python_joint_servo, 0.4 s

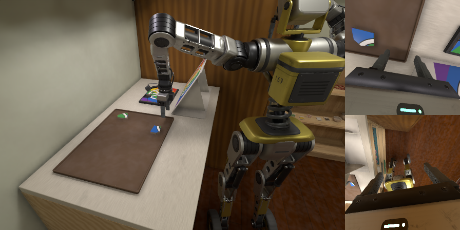R joints 110 34 -65 110 -60 116 -93, 321 -118 1257, 0 0 -100, 0 -100 0, 110. L joints 34 118 -81 123 -92 42 78, 177 488 916, 0 0 -100, 94 -34 0, 66. Torso joints 484. Base. Camera -667 501 1441, 84 -5 -54, -6 -100 0
right.servo_j([1.912, 0.585, -1.139, 1.916, -1.042, 2.020, -1.620])
right.gripper.move(0.110)
left.servo_j([0.598, 2.054, -1.418, 2.143, -1.603, 0.734, 1.367])
left.gripper.move(0.066)
torso.move(0.484)
base.move(0.000, 0.000, 0.000)

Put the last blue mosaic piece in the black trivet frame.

right.servo_j([1.910, 0.586, -1.140, 1.918, -1.044, 2.018, -1.621])
left.servo_j([0.663, 2.217, -1.710, 2.075, -1.432, 0.558, 0.976])
torso.move(0.485)
